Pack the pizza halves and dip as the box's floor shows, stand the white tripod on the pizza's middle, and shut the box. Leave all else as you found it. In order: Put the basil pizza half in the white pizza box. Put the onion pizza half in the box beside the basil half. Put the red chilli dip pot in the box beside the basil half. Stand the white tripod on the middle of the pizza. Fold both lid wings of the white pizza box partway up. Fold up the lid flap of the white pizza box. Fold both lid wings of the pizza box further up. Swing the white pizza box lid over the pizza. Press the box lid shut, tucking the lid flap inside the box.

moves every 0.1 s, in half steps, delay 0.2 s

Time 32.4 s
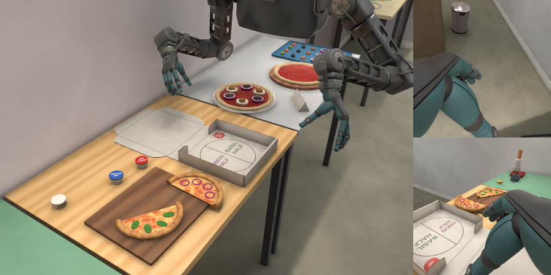C534 R477658575549581469472481406096t515488623i521606624m504606625r487607622e512657677 L581651481443573462424470557096t515512623i521394624m504394625r487393622e665638554

hold
Lt500501499i500498499
Lt500508497i500491496m500495498r500498499
Lt499515492i500485492m500486492r500491495
Lt501520487i500479486m500484489r500485490
Lt501517487i500482485m500485488r500483488
Lt500509491i500489489
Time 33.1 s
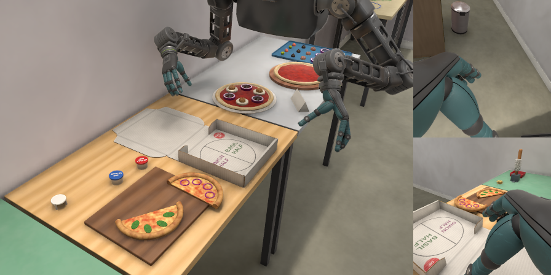C534 R477658575549581469472481406096t515488623i521606624m504606625r487607622e512657677 L581651481443573462424470557096t515523618i521386621m504385621r487388619e665638554

Lm500492493r500492494
Lt499502497i500498498m500495496r500494495
Lt500501499
R500496500 L500496500
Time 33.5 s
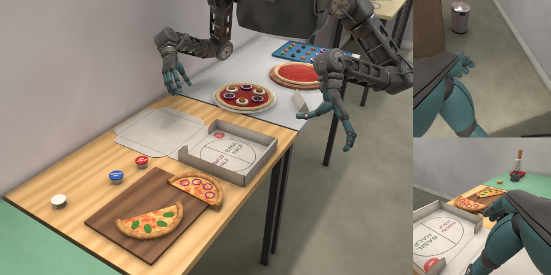C534 R477658575549581469472481406096t515488623i521606624m504606625r487607622e512657677 L581651481443573462424470557096t515535607i521371607m504372609r487372607e665638554

R500488500e500488500 L500488500e500488500
R500476500e500476500 L500476500e500476500
R500464500e502462501 L500464500e502462501
R500456500e500458500 L500456500e500458500
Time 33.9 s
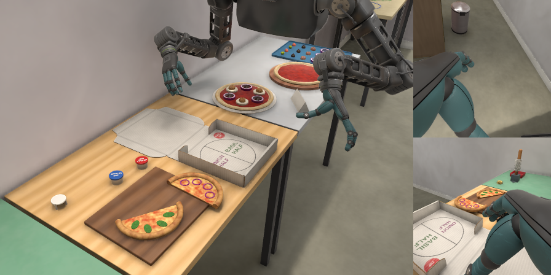C534 R477656575549581469472481406096t515488623i521606624m504606625r487607622e512655676 L580649481443573462424470557096t515536606i521370607m504370608r487369605e665636554

R500446500e496454499 L500446500e498454496
R500446500e496456499 L500446500e498454496
R500450500e498456499 L500450500e498456499
R500456500e500456500 L500456500e500456500
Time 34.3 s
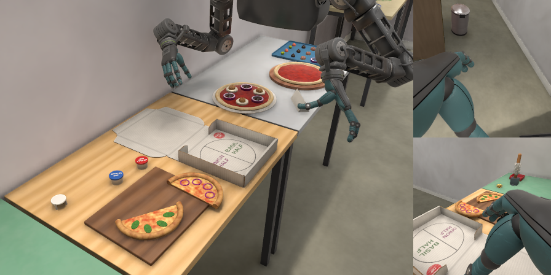C534 R477647575549581469472481406096t515488623i521606624m504606625r487607622e511647676 L581640481443573462424470557096t515536606i521370607m504370608r487369604e664627553

R500456500e500456500 L500456500e500456500
R500458500e500456500 L500458500e500456500
R500456500e500456500 L500456500e500456500
R500458500e500456500 L500458500e502456501
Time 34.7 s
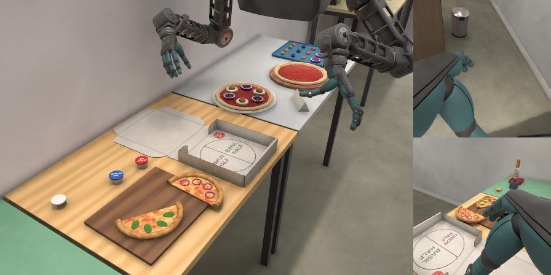C534 R477637575549581469472481406096t515488623i521606624m504606625r487607622e511638676 L580631481443573462424470557096t515536606i521370607m504370608r487369604e664618553

R500456500e500456500 L500456500e500456500
R500460500e502456501 L500460500e500456503
R500456500e500456500 L500454500e500456500
R500456500e500456500 L500456500e500456500
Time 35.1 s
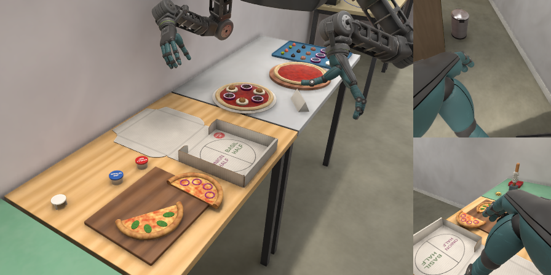C534 R477629575549581469472481406096t515488623i521606624m504606625r487607622e511629676 L581622481443573462424470557096t515536606i521370607m504370608r487369604e664610553

R500456500e500456500 L500456500e500456500
R500458500e500456500 L500460500e500456503
R500458500e500456500 L500458500e500456500
R500456500e500456500 L500456500e500456500
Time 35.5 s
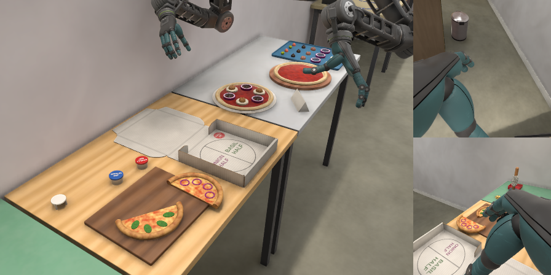C534 R477620575549581469472481406096t515488623i521606624m504606625r487607622e511620676 L580613481443573462424470557096t515536606i521370607m504370608r487369604e664601553

R500460500e502456501 L500458500e502456501
R500468500e506456502 L500468500e502456504
R500480500e506466502 L500480500e502468504
R500490500
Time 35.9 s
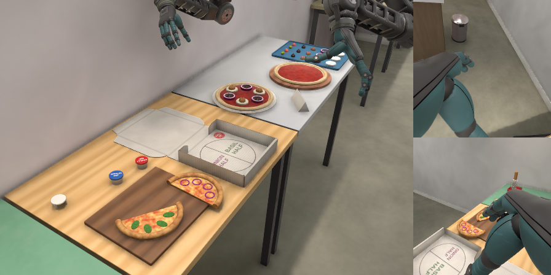C534 R477612575549581469472481406096t515488623i521606624m504606625r487607622e511611677 L580605481443573462424470557096t515536606i521370607m504370608r487369604e664592553

hold
hold
hold
hold
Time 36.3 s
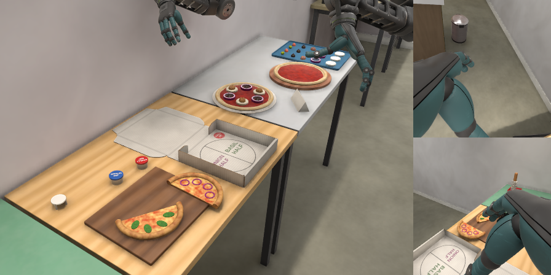C534 R477610575549581469472481406096t515488623i521606624m504606625r487607622e512609677 L581603481443573462424470557096t515536606i521370607m504370608r487369604e665590554

hold
R506504499
R524526501506498499500e505492516
R554558505512494497500e510484540
R588586512518490493500e515474561
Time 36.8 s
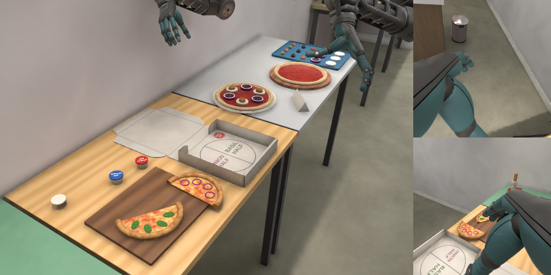C534 R478612574549581470472482406096t515488623i521606624m504606625r487607622e512609678 L580603481443573462424470557096t515536606i521370607m504370608r487369604e665590554

R611598524519490491500e520466571
R614592531516490492500e519462569
R590568529512492494500e512470551
R551534518508494496500e506482526
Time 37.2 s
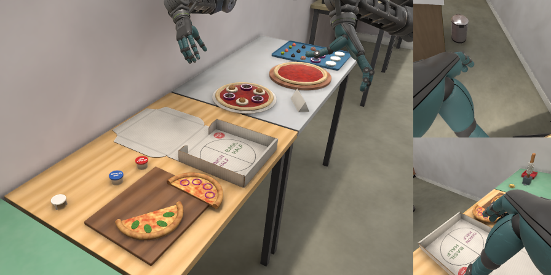C534 R498629579555582483478495403096t515488623i521606624m504606625r487607622e516603690 L581603481443573462424470557096t515536606i521370607m504370608r487369604e665590554

R518510506
hold
hold
hold
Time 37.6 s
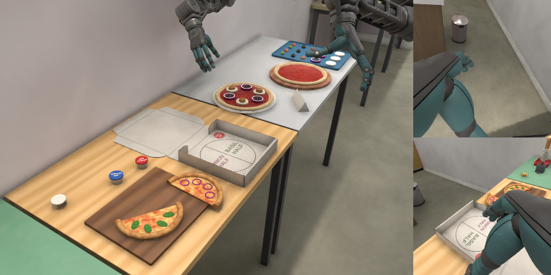C534 R505634581557581487480498402096t515488623i521606624m504606625r487607622e517600694 L580603481443573462424470557096t515536606i521370607m504370608r487369604e665590554

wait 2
Lt500492507i500512510m500512510r500513510
Lt500488510
Lt500489509i500512510m500512510r500513510
Lt500492506i500506504m500505504r500505504
Lt500495503i500505503m500504503r500504503
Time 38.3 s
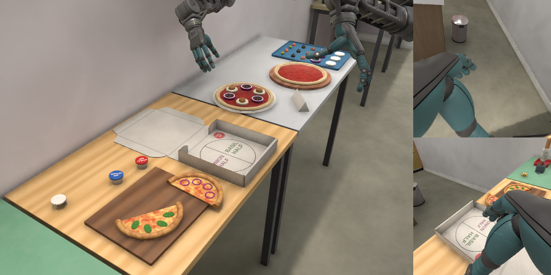C534 R505634581557581487480498402096t515488623i521606624m504606625r487607622e516601694 L580603481443573462424470557096t515528614i521380616m504380617r487380613e665590554

Lm500501500r500502501
Lt500501499i500506503m500504501
Lt500506496i500501500m500501500
Lt500501500i500499500
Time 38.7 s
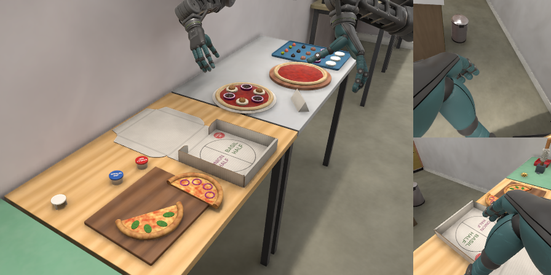C534 R505634581557581487480498402096t515488623i521606624m504606625r487607622e517601693 L580603481443573462424470557096t515521618i521386620m504384620r487385617e665590554

Lt500491503i500502500m500501500
Lt500480507i500510503m500505501
Lt500499500i500499499m500500501
Lt500499500i500499500m500500501
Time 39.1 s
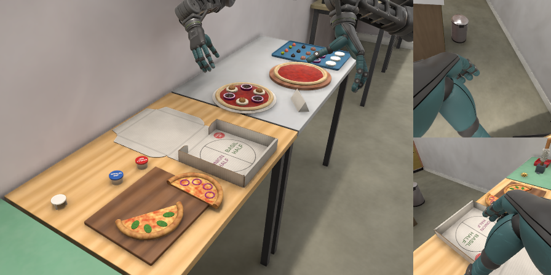C534 R505634581557581487480498402096t515488623i521606624m504606625r487607622e517601693 L580603481443573462424470557096t515522618i521387620m504386620r487385617e665590554

Lt500509497i500493498m500497500
hold
hold
L497502498500502500500
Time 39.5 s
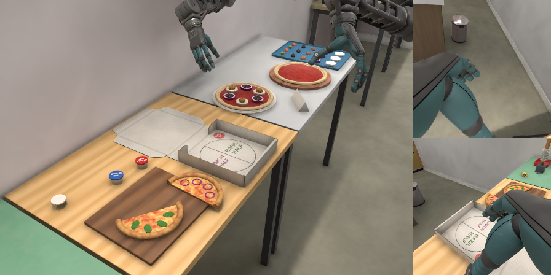C534 R505634581557581487480498402096t515488623i521606624m504606625r487607622e517601693 L580603481443573462424470557096t515520619i521387620m504386621r487385617e665590554

L489504495498506499500
L478510489495512496500
L467516484492520494500e490504490
L454524479490528493500e487504488
L443528476487536491500e483504483
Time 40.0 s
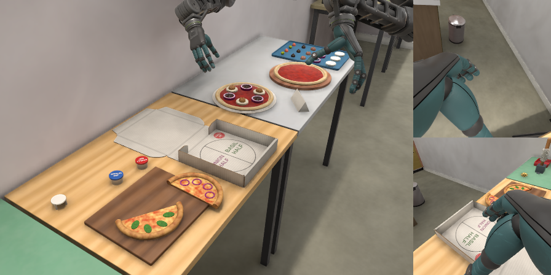C534 R505634581557581487480498402096t515488623i521606624m504606625r487607622e517601693 L578604480442573463426471560096t515520618i521387620m504386621r487385617e664590553

L433534473485542487500e482502477
L426540473480548483500e480502473
L417544474475554479500e477500471
L414550479471560476500
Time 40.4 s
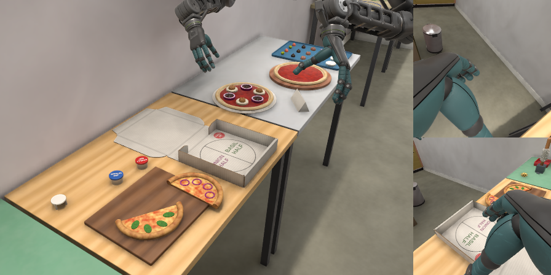C534 R505634581557581487480498402096t515488623i521606624m504606625r487607622e517601694 L566611475439575472443484581096t515520618i521386620m504386621r487385617e660591548

L410556484467566474500
L410562491462570470500
L414568496456574468500e473492463
L419574503453578466500e472488460
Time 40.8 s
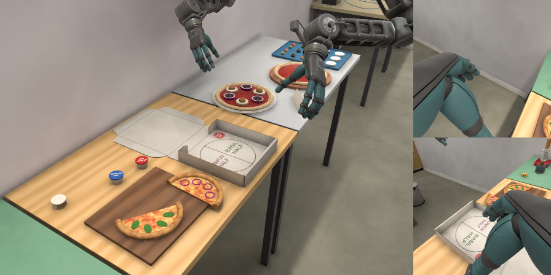C534 R505634581557581487480498402096t515488623i521606624m504606625r487607622e517601694 L551620472442579481475505597096t515520618i521386620m504386621r487385617e655591543

L430578508450580463500e472484460
L443580513447580461500e471484462
L457584518444582461500e473482463
L473588517444582461500
